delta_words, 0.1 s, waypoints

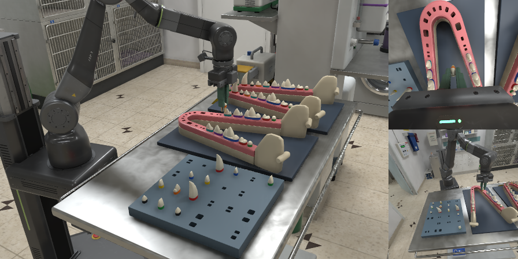R 76 498 1176, 0 100 0, 60 0 80, 12. Base. Camera 1494, -2 45 89, 100 5 0

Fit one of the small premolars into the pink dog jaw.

R left 11 down 16 away 55 ccw 15 close 12 B500499500
